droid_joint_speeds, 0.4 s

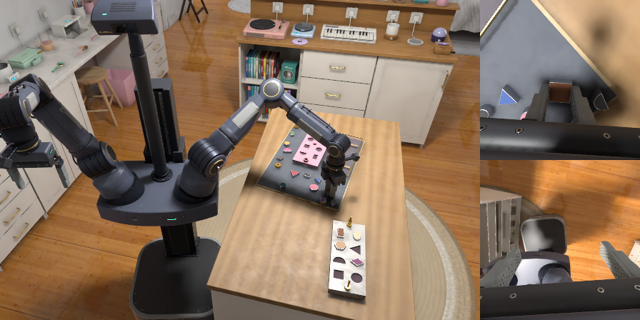R joints -12 11 14 67 -22 110 20, 396 -203 1284, 0 0 -100, 0 -100 0, 110. L joints -46 -46 -101 86 -58 69 53, 74 678 908, 0 0 -100, 97 25 0, 29. Torso joints 531. Base. Camera 1144 317 1983, -76 1 -65, 2 100 -1

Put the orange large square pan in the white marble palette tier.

[0.00, 0.00, 0.00, 0.00, 0.00, 0.00, 0.00, 0.00, -0.04, 0.14, 0.10, -0.03, 0.11, 0.14, -0.01, 1.00, 0.000, 0.000, 0.000, 0.000]
